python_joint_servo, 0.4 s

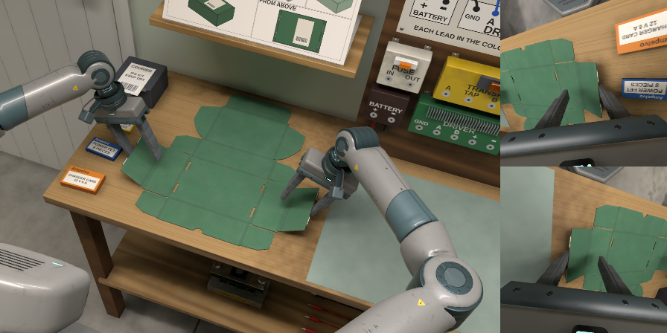R joints 85 41 -87 83 -79 76 -140, 689 -204 811, 0 34 -94, 0 94 34, 69. L joints 74 39 -68 84 -89 86 -138, 687 206 812, 0 -34 -94, -1 94 -34, 71. Torso joints 578. Base. Camera -79 -297 1869, 61 18 -78, 34 -94 5
right.servo_j([1.477, 0.713, -1.512, 1.454, -1.378, 1.326, -2.438])
right.gripper.move(0.069)
left.servo_j([1.292, 0.687, -1.192, 1.465, -1.554, 1.508, -2.406])
left.gripper.move(0.071)
torso.move(0.578)
base.move(0.000, 0.000, 0.000)

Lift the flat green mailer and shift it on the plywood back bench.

right.servo_j([1.439, 0.721, -1.477, 1.451, -1.336, 1.280, -2.468])
right.gripper.move(0.060)
left.servo_j([1.255, 0.693, -1.157, 1.462, -1.512, 1.457, -2.432])
left.gripper.move(0.060)
